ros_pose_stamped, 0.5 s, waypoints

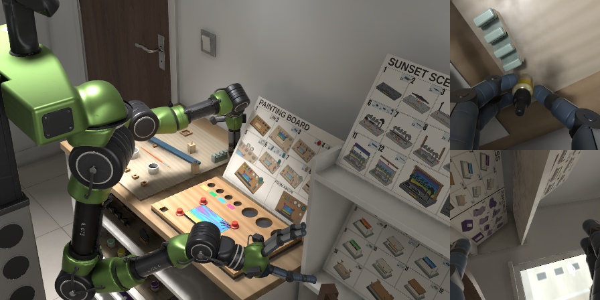R 397 -549 1040, 68 -69 24, -17 17 97, 126, tips 0 -75 146, 12 74 147, -12 74 147. L 781 153 859, -3 -4 -100, 59 80 -5, 16, tips 0 17 145, 12 -16 147, -12 -16 147. Base. Camera -434 -1250 1952, 55 66 -51, 77 -64 1
right_pose: {position: {x: 0.3973, y: -0.5491, z: 1.0400}, orientation: {x: 0.570, y: 0.231, z: 0.297, w: 0.730}}
right_gripper: {position: 0.1261}
right_thumb: {thumb_x: 0.0000, thumb_y: -0.0749, thumb_z: 0.1456}
right_index: {index_x: 0.0115, index_y: 0.0737, index_z: 0.1467}
right_middle: {middle_x: -0.0115, middle_y: 0.0737, middle_z: 0.1467}
left_pose: {position: {x: 0.7805, y: 0.1526, z: 0.8594}, orientation: {x: -0.312, y: -0.950, z: 0.025, w: 0.008}}
left_gripper: {position: 0.0164}
left_thumb: {thumb_x: 0.0000, thumb_y: 0.0172, thumb_z: 0.1452}
left_index: {index_x: 0.0115, index_y: -0.0163, index_z: 0.1470}
left_middle: {middle_x: -0.0115, middle_y: -0.0162, middle_z: 0.1466}
base: {forward: 0.0000, left: 0.0000, turn_left: 0.000}

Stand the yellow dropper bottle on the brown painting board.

right_pose: {position: {x: 0.3974, y: -0.5491, z: 1.0400}, orientation: {x: 0.570, y: 0.232, z: 0.297, w: 0.730}}
right_thumb: {thumb_x: 0.0000, thumb_y: -0.0748, thumb_z: 0.1456}
right_index: {index_x: 0.0115, index_y: 0.0736, index_z: 0.1468}
right_middle: {middle_x: -0.0115, middle_y: 0.0736, middle_z: 0.1468}
left_pose: {position: {x: 0.7719, y: 0.1502, z: 0.8969}, orientation: {x: -0.316, y: -0.948, z: 0.025, w: 0.009}}
left_gripper: {position: 0.0019}
left_thumb: {thumb_x: 0.0000, thumb_y: 0.0098, thumb_z: 0.1425}
left_index: {index_x: 0.0115, index_y: -0.0087, index_z: 0.1443}
left_middle: {middle_x: -0.0115, middle_y: -0.0109, middle_z: 0.1450}
base: {forward: 0.0000, left: -0.0001, turn_left: 0.000}
